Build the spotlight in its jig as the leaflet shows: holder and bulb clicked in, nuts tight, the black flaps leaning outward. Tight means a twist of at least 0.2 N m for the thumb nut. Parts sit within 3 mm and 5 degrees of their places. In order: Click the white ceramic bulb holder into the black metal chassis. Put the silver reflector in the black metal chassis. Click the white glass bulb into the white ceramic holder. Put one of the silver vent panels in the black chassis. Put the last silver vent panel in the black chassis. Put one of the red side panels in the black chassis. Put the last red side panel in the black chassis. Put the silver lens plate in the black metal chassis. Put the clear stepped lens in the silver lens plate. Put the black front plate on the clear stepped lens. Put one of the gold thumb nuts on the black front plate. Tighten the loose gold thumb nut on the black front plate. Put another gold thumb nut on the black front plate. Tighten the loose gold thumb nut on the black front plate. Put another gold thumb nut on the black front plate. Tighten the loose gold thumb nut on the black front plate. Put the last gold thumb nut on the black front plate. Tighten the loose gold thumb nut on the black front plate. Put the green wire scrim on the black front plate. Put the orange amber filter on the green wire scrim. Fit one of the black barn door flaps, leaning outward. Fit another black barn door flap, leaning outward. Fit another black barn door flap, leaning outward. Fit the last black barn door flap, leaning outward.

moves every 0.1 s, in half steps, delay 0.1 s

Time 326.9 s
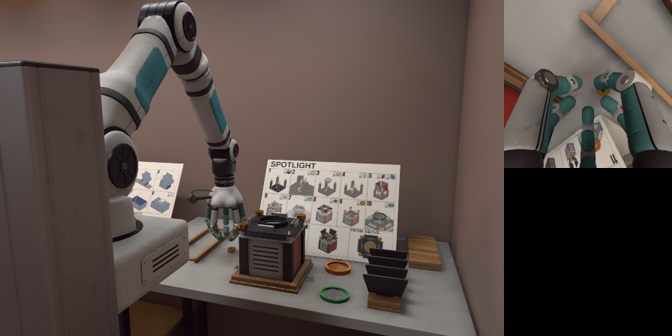C510 R479600530500600500550501587036t500474647i525492646m515521646r485521647l475492647e457464460

R515524540502458499500
R510512520502478499500
R503504505
hold
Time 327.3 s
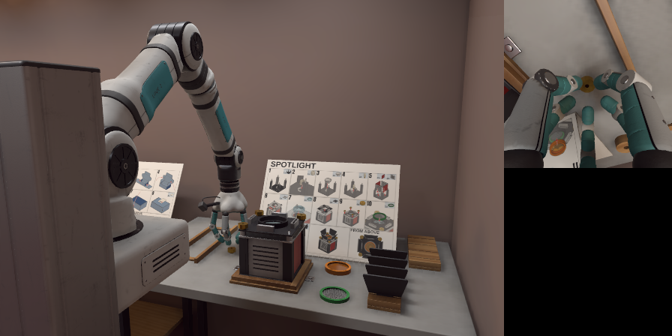C510 R482605538500600500526500597036t500474647i525492646m515521646r485521647l475492647e459472466

R501498496500500500500
R501498498
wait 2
R501500496
R501504496
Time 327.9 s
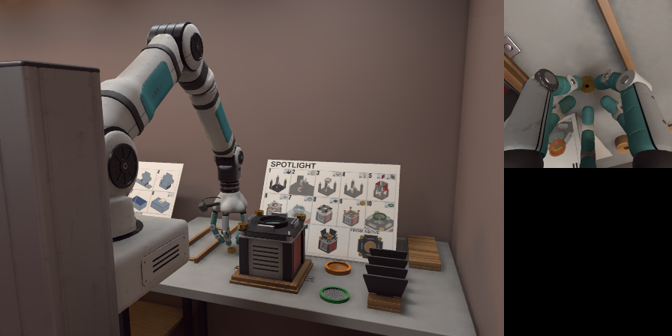C510 R482605538500600500526500597036t500474647i525492646m515521646r485521647l475492647e459473467

R501514498
R501522498
R501524498
R501522498
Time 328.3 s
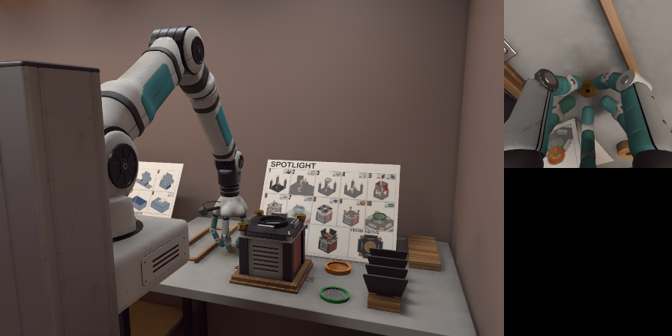C510 R482609538500600500526500597036t500474647i525492646m515521646r485521647l475492647e460475468

R501518498
R499512498
hold
hold
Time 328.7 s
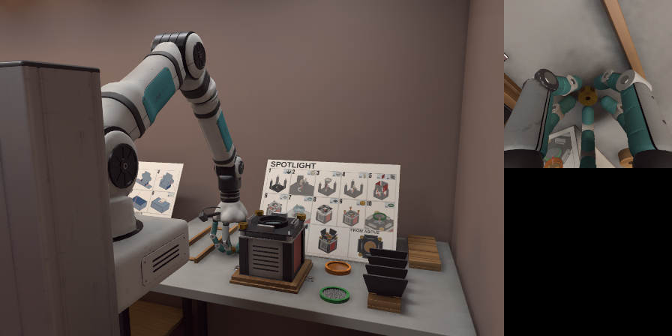C510 R482612538500600500526500597036t500474647i525492646m515521646r485521647l475492647e460477469

R501498498
hold
Rt500502500i499501500m499499500r501498500l502501500
Rt500505500i496502500m497497500r503496500l505502500
Rt500505500r503496500l506502500
Rt500505500i495501500m497497500r504495499l506502499
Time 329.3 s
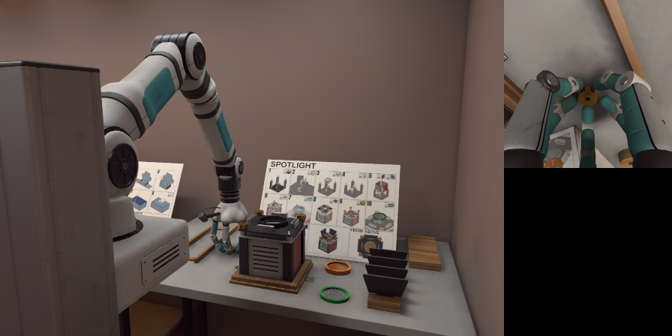C510 R482612538500600500526500597029t500478647i522493647m513519646r487518647l479494647e460477469

Rt500505500i495501500m498496500r504495499l506502499
Rt500505500i495501500m498496500r503496500l506501500
Rt500500499i497501500m497496500r499500500l501500500
Rt500505497i493503496m496494497r504493496l508502496
